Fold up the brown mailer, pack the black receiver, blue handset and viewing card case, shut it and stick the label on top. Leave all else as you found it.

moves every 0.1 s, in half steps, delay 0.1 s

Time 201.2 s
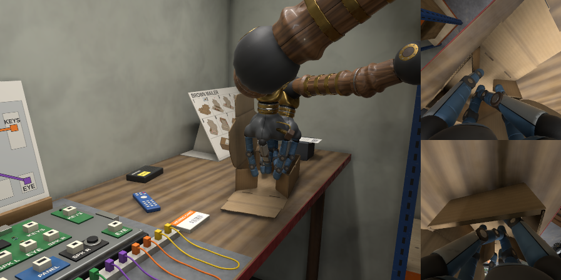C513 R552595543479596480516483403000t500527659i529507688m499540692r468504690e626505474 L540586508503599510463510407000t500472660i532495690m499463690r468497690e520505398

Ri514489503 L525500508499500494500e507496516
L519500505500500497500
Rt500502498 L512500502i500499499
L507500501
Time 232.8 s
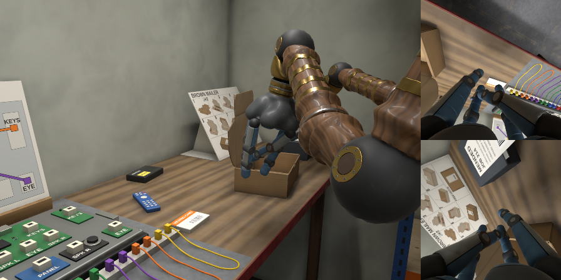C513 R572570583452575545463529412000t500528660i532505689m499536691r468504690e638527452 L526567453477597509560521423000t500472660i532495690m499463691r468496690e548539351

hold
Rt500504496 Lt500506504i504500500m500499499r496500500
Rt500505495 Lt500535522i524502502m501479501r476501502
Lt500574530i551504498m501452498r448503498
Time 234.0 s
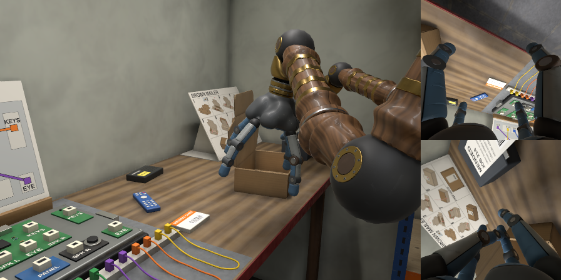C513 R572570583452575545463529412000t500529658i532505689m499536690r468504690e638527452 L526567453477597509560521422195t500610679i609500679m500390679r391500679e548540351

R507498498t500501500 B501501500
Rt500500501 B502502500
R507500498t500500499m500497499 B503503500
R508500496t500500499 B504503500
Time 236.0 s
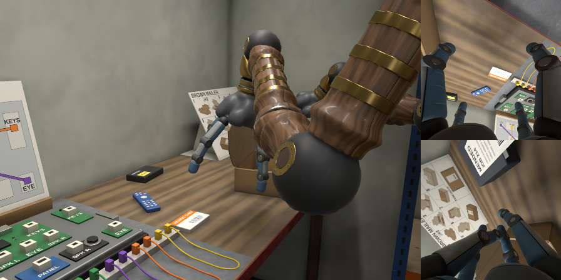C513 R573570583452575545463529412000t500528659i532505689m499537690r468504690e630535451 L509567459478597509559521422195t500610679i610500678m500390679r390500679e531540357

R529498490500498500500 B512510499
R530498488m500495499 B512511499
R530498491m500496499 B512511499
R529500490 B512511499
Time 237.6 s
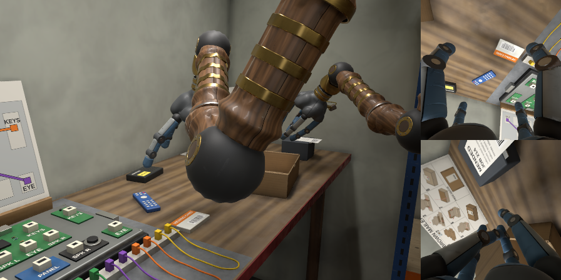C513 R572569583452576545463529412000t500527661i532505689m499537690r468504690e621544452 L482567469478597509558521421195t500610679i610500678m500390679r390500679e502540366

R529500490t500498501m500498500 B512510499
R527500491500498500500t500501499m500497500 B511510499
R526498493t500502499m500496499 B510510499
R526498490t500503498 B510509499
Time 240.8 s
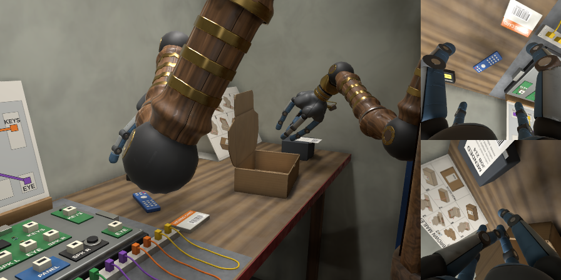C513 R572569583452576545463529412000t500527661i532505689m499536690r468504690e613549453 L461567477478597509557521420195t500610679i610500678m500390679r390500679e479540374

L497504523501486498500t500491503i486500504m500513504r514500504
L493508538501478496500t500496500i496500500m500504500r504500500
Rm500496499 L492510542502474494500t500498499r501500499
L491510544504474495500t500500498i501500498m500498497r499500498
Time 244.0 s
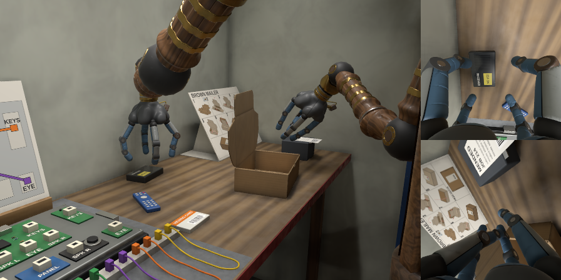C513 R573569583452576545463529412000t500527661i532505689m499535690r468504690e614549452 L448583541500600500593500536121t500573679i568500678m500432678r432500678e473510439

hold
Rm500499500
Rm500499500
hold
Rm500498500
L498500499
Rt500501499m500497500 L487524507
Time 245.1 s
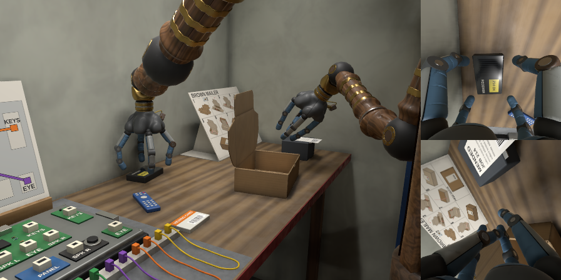C513 R573569583452576545463529412000t500527661i532505689m499536690r468504690e614549452 L444593543501600499594500535131t500576679i575500679m500425679r425500678e475504445

L500534497i502499500
L500522497
L500506497
Li503500500
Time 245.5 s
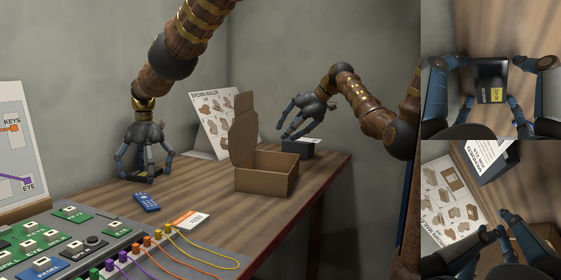C513 R573569583452576545463529412000t500527661i532505689m499536690r468504690e614549452 L443600544500600500594500535131t500576679i574500679m500425679r425500678e477503448

Lt500499500i499500500m500502500r502500500
Lt500493500i493500500m500508500r508500500
Lt500488500i488500500m500512500r513500500
Lt500488500i488499500m500512500r512500501
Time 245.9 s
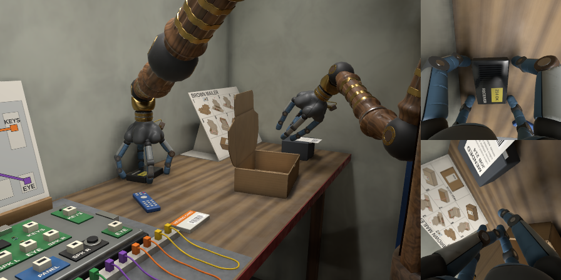C513 R573569583452576545463529412000t500527661i532505689m499536690r468504690e614549452 L443600544500600500594500535122t500571679i571501679m500429679r428500678e477503448

Lt500488500i488499500m500512500r506500501
Rt500500499 Lt500495499i491500499m500508499r508500499
Lt500483495i472501493m499526493r529500493
Rt500501499m500498499 Lt500470490i455502484m499543485r547500484
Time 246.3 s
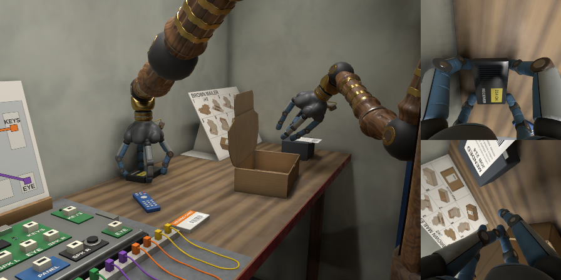C513 R573569583452576545463529412000t500527661i532505689m499536690r468504690e614549452 L443600544500600500594500535105t500563679i564499679m501438679r435501679e477503448

Rm500498499 Lt500467489i451502482m498546483r547497483
Li453507482m493541484r541491485
Li454513482m489537485r535484487
Lt500476492i460519485m487533487r530479489
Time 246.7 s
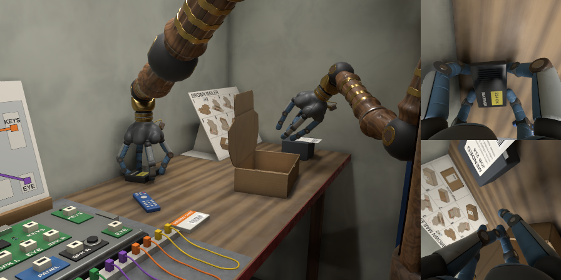C513 R573569583452576545463529412000t500527660i532505689m499535690r468504690e614549452 L443600544500600500594500535088t500556677i556488676m509448676r449512675e477503448

Rt500501499 Lt500479493i467524488m485529489r526477491
Lt500482495i470527490m484526492r523475493
Lt500483495i472529490m484524492r521474493
Lt500484496i473530491m483523493r521472493
Rt500502499m500498500 L504496495i474529491m481522493r520471493
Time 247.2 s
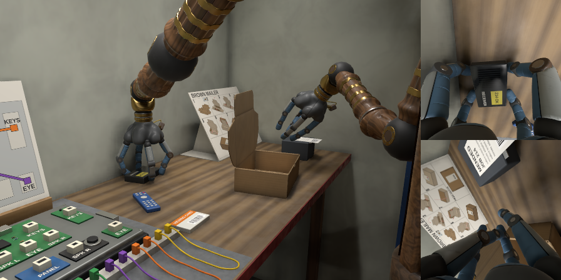C513 R572569583452576545463529412000t500527660i532505689m499535690r468504690e614549452 L443600544500600500594500535089t500556677i556489676m509447677r448511676e477503448

hold
Lt501485496i475528491m479521493r519472493
Lt501485496i475528492
Lt501485496i476528492m478521493
L504486495t501485496m477520493
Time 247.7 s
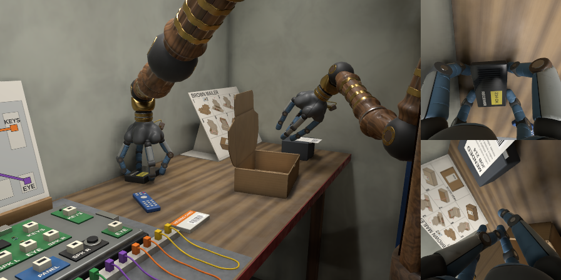C513 R573569583452576545463529412000t500528660i532505689m499536690r468504690e614549452 L443600543500600500594500535090t500556677i556489677m509447677r448510676e477504448

L506458492
L509434485t501485496m475520492
L518430471500504500500e478526457
L528440454500512500500
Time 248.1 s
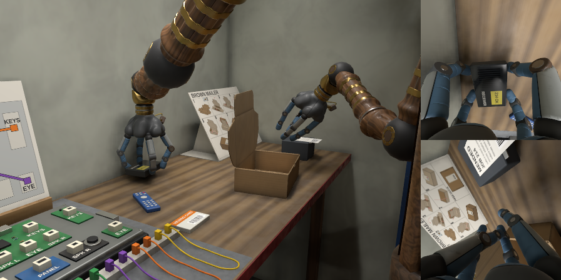C513 R573570583452576545463529412000t500528660i532505689m499536690r468504690e614549452 L444592542500600500594500535090t500556677i556489677m508447677r448510676e475508442

Rm500497500 L539456437498518499500
L549468424498522499500
Rm500496499 L557474417498524499500
Rm500497499 L560478413497524498500
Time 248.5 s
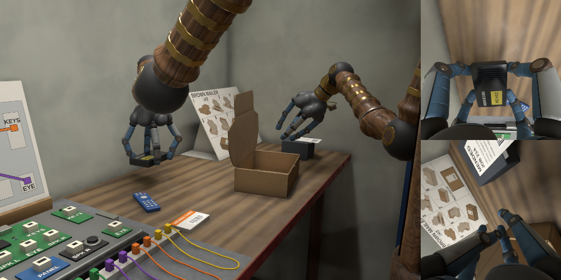C513 R572569583452576545463529412000t500528660i532505689m499538691r468504690e614549452 L452582529499600501597500523090t500556677i556489677m508447677r448510676e473520426

Rt500501499m500497499 L560480410496526499500e520546435
Rm500496499 L559480411496526499500e522542436
Rm500497499 L562482411496526499500e531540438
L561486415496526499500t501485496i475528492m475521493e537538443
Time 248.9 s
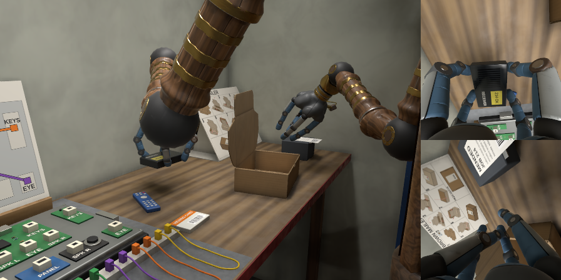C513 R573569583452576545463529412000t500528660i532505689m499536690r468504690e614549453 L465577510499600502600501503090t500556677i556489677m508447677r448510676e479533409

Rm500499500 L552492429496522499500t501485496m475521492r518472494e531528453
L543496442497520498500t501485496e509514459
L538496448497518500500t501485496e480502457
L539496444497518500500t501485496e464496452
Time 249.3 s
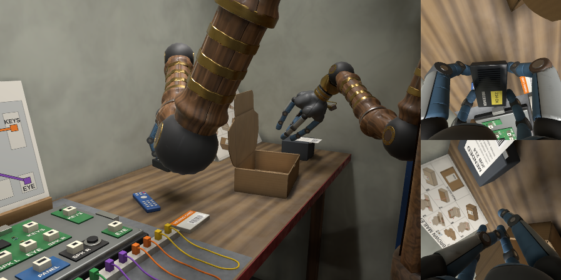C513 R573569583452576545463529412000t500528660i532505689m499537690r468504690e614549453 L477575495500600501599500486090t500556677i556489677m508447677r447511676e487540396

Rm500497499 L544496438497518498500t501485496i476528492e462494448
L552496434497520498500t501485496e468492447
L567496433497526498500t501485496e462488451
L579496435497528498500t501485496e446476458
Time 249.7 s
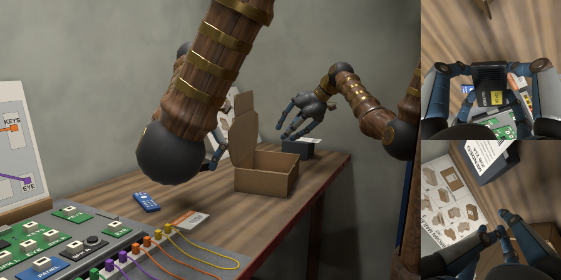C513 R572569583452576545463529412000t500528660i532505689m499536690r468504690e613549453 L487574482499600501596501471090t500556677i556489677m508447677r447511676e481540383

Rt500501499m500498500 L590498443497528498500t501485496e429462480
L598498455497528498500t501485496e423452508
L604500464497530498500t501485496e426448536
L602500476497530498500t501485496e439450559
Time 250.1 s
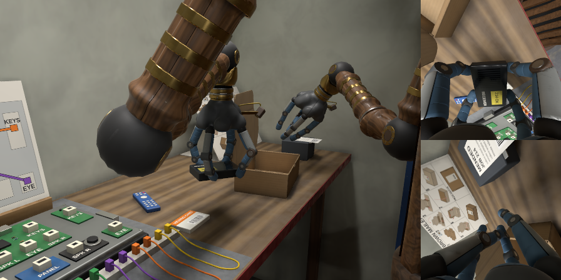C513 R573569583452576545463529412000t500528660i532505689m499537690r468504690e613549453 L506574470499600501588501452090t500556677i556489677m508447677r447511676e467533378

Rm500496499 L598498505497532498500t501485496e476470583
L590498537498534499500t501485496e512488595
L572500567500534497500t501485496e525492601
L554500583500532497500t501485496e525486601
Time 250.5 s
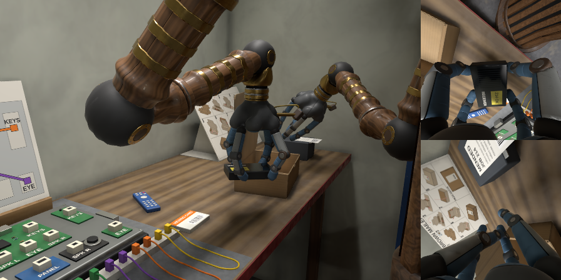C513 R572569583452576545463529412000t500528660i532505689m499536690r468504690e614549453 L527574471499600500573501432090t500556677i556489677m508447677r447511676e461526395

Rm500498500 L546498591501528498500t501485496e525478601
L545498596501526498500t501485496e527470599
L541498598501524498500t501485496e529466596
Rm500495499 L535498601504518498500t501485496e530464589
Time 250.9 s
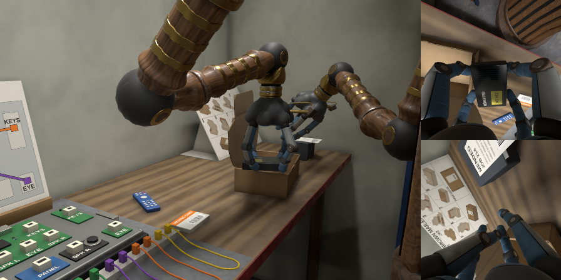C513 R572569583452576545463529412000t500528660i532505689m499537691r468504690e614549453 L539574491500600498556499417090t500556677i556489677m508447677r447511676e468521418

Rt500501499 L530500602506514499500t501485496e532462583
L527500602504510498500t501485496e536460581
Rm500496499 L526500604504508498500t501485496
Rt500501499 L524498602503508500500t501485496
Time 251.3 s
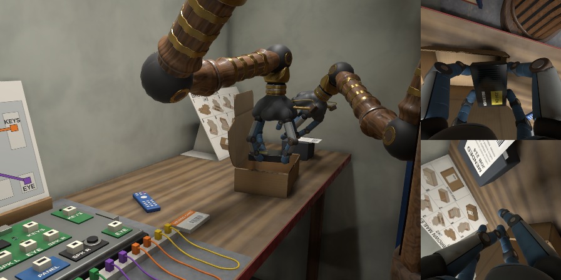C513 R573569583452576545463529412000t500528660i532505689m499536690r468504690e614549452 L546575514500600498546499411090t500556677i556489677m508447677r447511676e476512438

Rt500500499 L524498602504508501500t501485496
Rm500497499 L524498600506508499500t501485496
Rt500499501 L514498564504506498500t501485496
Rm500498500 Lt501485496
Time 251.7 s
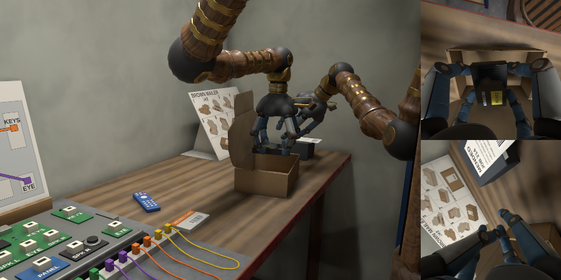C513 R573570583452576545463529412000t500527660i532505689m499535690r468504690e614549452 L552575536500600498540499409090t500556677i556489677m508447677r447511676e489503454

L497496500t501485496
Rt500499501m500499500 Lt501485496
Rt500500499m500497499 Lt501485496
Lt501485496
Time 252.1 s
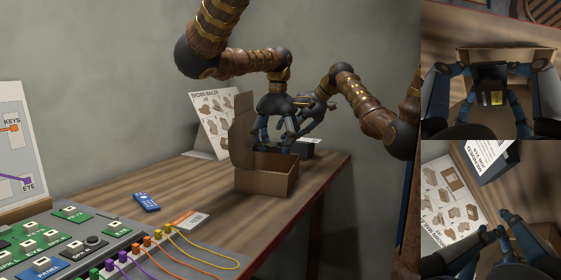C513 R573569583452576545463529412000t500526661i532505689m499536690r468504690e614549452 L552575539500600499539499408090t500556677i556489677m508447677r447511676e490502456

Rt500501499 L498500499502500501500t501485496
Rt500502499 Lt501485496
Rm500498500 L498498499t501485496
Rt500502499 Lt501485496e499492504
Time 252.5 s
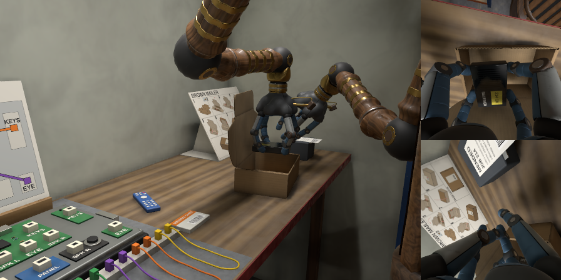C513 R573570583452576545463529412000t500527661i532505689m499535690r468504690e614549452 L552575540500600500539500408090t500556677i556489677m508447677r447511676e490502456

Lt501485496
Rm500496499 Lt501485496
Rt500503498 L497514498t501485496
Rt500502498 L492550497t501485496
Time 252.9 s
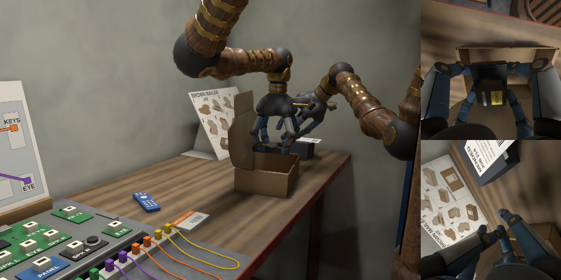C513 R573569583452576545463529412000t500528661i532505689m499536690r468504690e614549452 L552575540500600500539500408090t500556677i556489677m508447677r447511676e490502456

Rt500501498m500497499 L492574497t501485496
L496578495t501485496e521520493
Rm500498500 L498564496t501485496e518514496
Rt500503497m500499500 L500542497t501485496e512510497
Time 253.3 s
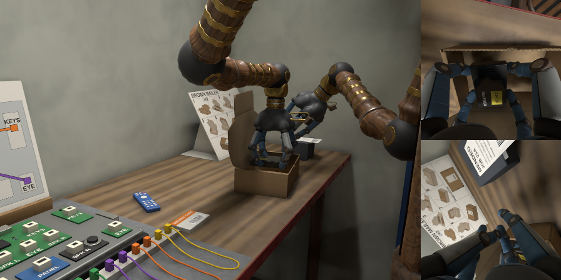C513 R573569583452576545463529412000t500528660i532505689m499535690r468504690e614549452 L551590540500600499539500408090t500556677i556489677m508447677r447511676e493506454

L500526497t501485496
Rm500497499 L500522497t501485496
Rt500503497 L500518497t501492498i485513497m490513497r511487498
Rm500498500 L500508497t500499500i499501500m499501500r501499500
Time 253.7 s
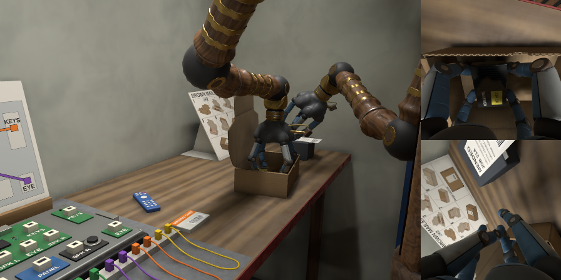C513 R573569583452576545463529412000t500528659i532505689m499536690r468504690e614549452 L551598540500600500539500408090t500556677i556489677m508447677r447511676e495508454

Lt500501500i501500500m500499500r499500500
Rm500498500 Lt500501500i501501500m499498500r498499500
Rm500496499 Lt500502500i502502500m499498500r497498500
Rm500495499 Lt500502500i502502500m499498500r497498500
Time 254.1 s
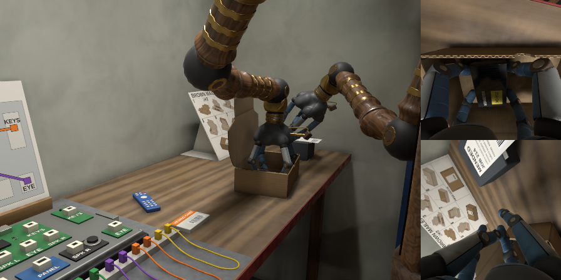C513 R573569583452576545463529412000t500528659i532505689m499538691r468504690e614549452 L551599540500600500539500408093t500558678i558487677m509445677r446513677e496509453

Lt500509500i509505501m496489501r488495501
Rm500497499 Lt500516500i516506501m495481501r481495501
Rm500496499 Lt500512501i517507502m495484501r485491502
Rm500497499 Lt500504501i514508501m494488501r493493501
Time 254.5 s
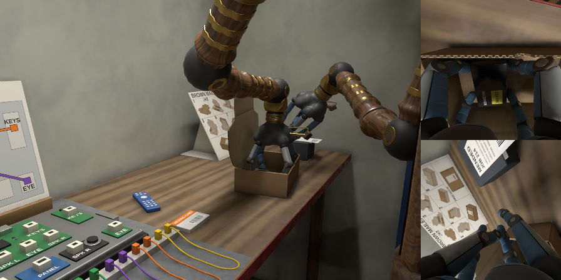C513 R573569583452576545463529412000t500528659i532505689m499537690r468504690e614549452 L551599540500600500539500408113t500568678i566491678m506435678r434508678e496509453

Rm500499500 Li509509501m495496501r500495501
Rt500502498 Li505510500m498501500r501498500
Li502507500m499503500
Li499504500m500504500
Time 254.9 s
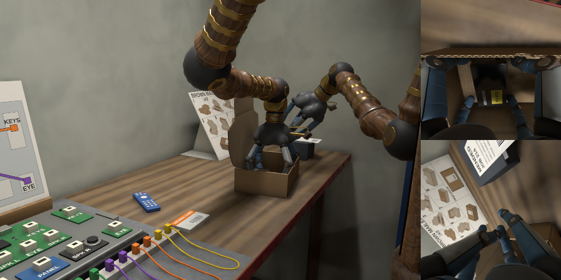C513 R573569583452576545463529412000t500529659i532505689m499537691r468504690e614549452 L551599540500600500540500408128t500572679i579502679m500425679r427501679e495509453

Li498502500m500502500r501499500
Rm500497499 Li496501500
Li495500500
L500478497i494500500
Rm500499500 L500436497i494499501r501499501
L496404492i497497500e468472508
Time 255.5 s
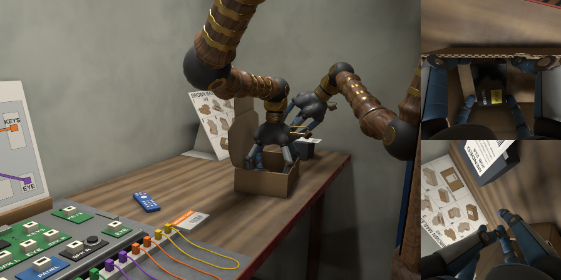C513 R573570583452576545463529412000t500529659i532505689m499536690r468504690e614549452 L551598540500600500540500408125t500572679i575504679m500428679r428500679e495508453

Rt500502498 L494398478500502500500i499497500r500501500e461472505
L492414455498506499500r500501500
L487446426497510500500i500499500
L481476404497512500500
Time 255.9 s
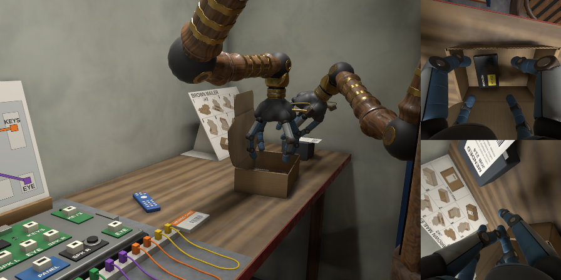C513 R573570583452576545463529412000t500529659i532505689m499538690r468504690e614549452 L550577535500600501538501407125t500572679i572501679m500428679r429500679e486505452

Rt500503498 L480492393497512500500e447530438
Rm500497500 L481498391497512500500e449526435
Rt500501499 L481500391497512500500e456526433
Rm500496499 L480500393497512500500e459524432
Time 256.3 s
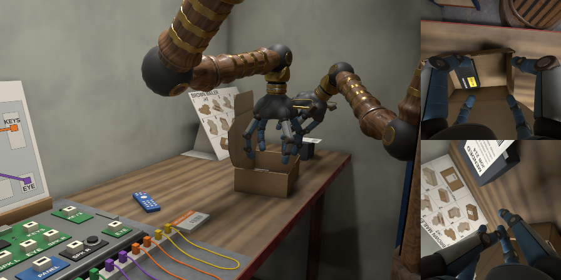C513 R573569583452576545463529412000t500529659i532505689m499538691r468504690e614549453 L546574513500600501529501404125t500572679i572500679m500428679r428500679e473511437

Rt500501499m500494499 L481500391496512502500e460522431
Rt500501499 L481500391496512502500e462516432
L481500391497512500500e460510431
Rt500501499 L480502393496512499500e460506431
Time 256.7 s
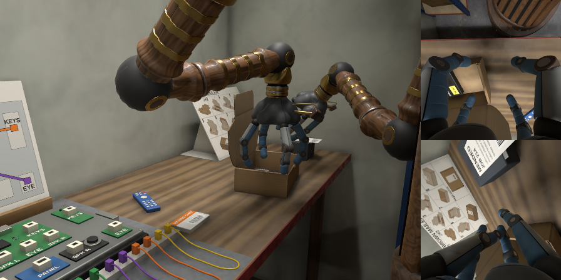C513 R573569583452576545463529412000t500528660i532505689m499538691r468504690e614549453 L542574490500600502520502402125t500572679i572500679m500428679r428500679e464516421

Rt500500499m500497499 L480500393496514499500e460500431
L473500398497514500500e454488432
Rt500498501m500496499 L455500412496514502500
Rt500497503 L433500440496516502500
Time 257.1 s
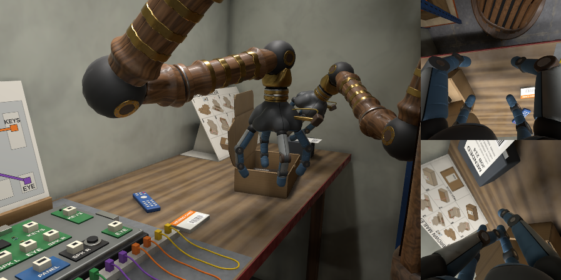C513 R573569583452576545463529412000t500528660i532505689m499537690r468504690e613549453 L537574467501600502510502401125t500572679i572500679m500428679r428500679e454516404

L411500481497516500500
Rt500504497m500497499 L399502513497516500500
L397500529497514500500
Rt500506495m500497500 L400498531497512500500
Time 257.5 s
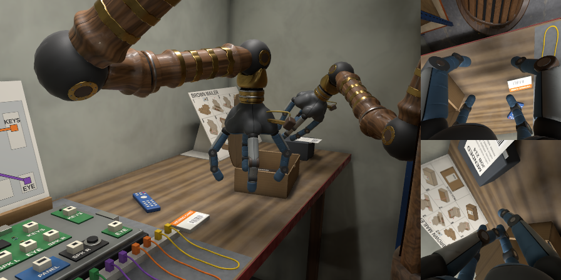C513 R572569583452576545463529412000t500526662i532505689m499535690r468504690e613549453 L518574461500600501498501400125t500572679i572500679m500428679r428500679e441506391

Rt500502498m500498500 L400498531499512502500
Rt500501499 L400500531500514500500
L401500529500514500500e469452484
Rt500500499 L400498531502512501500
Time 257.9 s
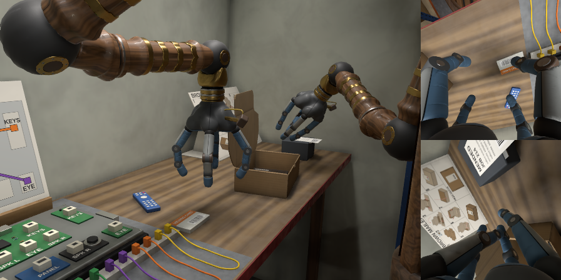C513 R572569583452576545463529412000t500527661i532505689m499536691r468504690e613549453 L496574469500600500487500401125t500572679i572500679m500428679r428500679e433496386

L400498531502512501500
Rt500499500 L405500530500512500500t500498500i497500500m500503500r503500500
Rt500502499 L414502529500512500500t500490499i486500499m500514499r514500498
Rt500503498 L430504524502510501500t500496500i496500500m500504500r504500500
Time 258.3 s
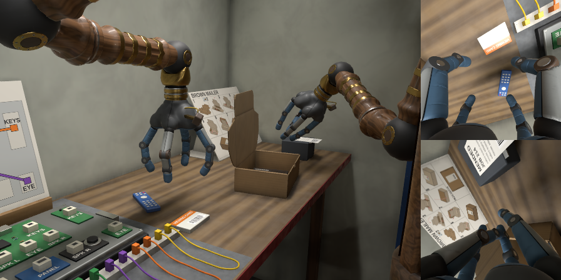C513 R572569583452576545463529412000t500526661i532505689m499536690r468504690e614549453 L473575476501600499477500403124t500572679i571500679m500429679r429500679e428487383

Rt500502498 L454506517t500491499i488500498m500512498r512500498
Rt500501499 L471508511500502503500t500499500i501500500m500499500r499500500e498494509
Rt500500499 L480510510m500498501e499494512
Rt500501499 L485510509502500501500t500500501i501500501m500500501r499500501
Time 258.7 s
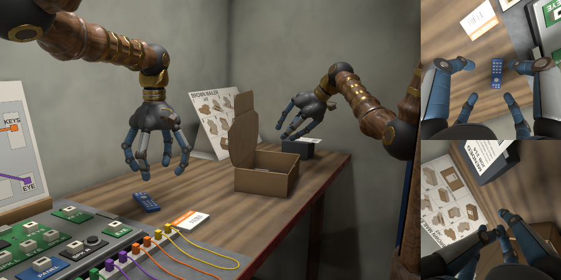C513 R572569583452576545463529412000t500526661i532505689m499536690r468504690e614549453 L461576480501600499472500404104t500563678i560500678m500440678r440500678e427485384

L489508507t500495500i492500500m500508500r508500500
Rt500502498 L491508505t500499500i499500500m500501500r501500500
L491510505t500498500i497500500m500503500r503500500
Rt500502498 L494510505t500488498i485500497m500516497r515500497
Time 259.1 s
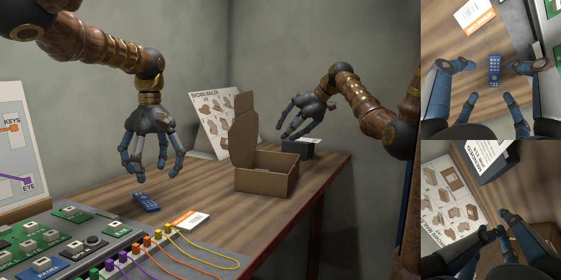C513 R572569583452576545463529412000t500526661i532505689m499536690r468504690e614549453 L458579482500600500472500404100t500561679i559500678m500441679r442500678e427485385

Rm500497499 L494508505t500499500i499500500m500501500r501500500
L492508507t500497501i498500501m500502501r502500501
L492508507t500495499i494500499m500507499r506500499
L494508505t500485497i479500495m500521495r521500495
